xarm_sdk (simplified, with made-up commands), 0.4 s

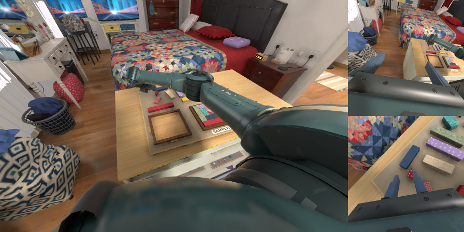R 700 -233 861, 44 -51 -74, -75 -66 0, 36. L 222 295 1209, 85 -29 -45, -33 -94 -1, 110. Base. Head -30 46. Camera 99 -40 1258, 60 -35 -72, -50 -87 0
right.set_servo_cartesian([699.9, -232.9, 860.8, 179.7, -42.4, -48.4])
right.set_gripper_position(279)
left.set_servo_cartesian([222.4, 295.0, 1209.0, -179.1, -63.6, -20.0])
left.set_gripper_position(850)
base.move(0.0, 0.0, 0.0)
head.move(-29.9, 45.9)

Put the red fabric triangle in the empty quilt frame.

right.set_servo_cartesian([697.8, -243.5, 857.2, 179.5, -41.9, -48.9])
left.set_servo_cartesian([222.5, 295.1, 1208.9, -179.1, -63.6, -20.0])
base.move(-0.1, -0.1, 0.0)
head.move(-29.8, 45.8)
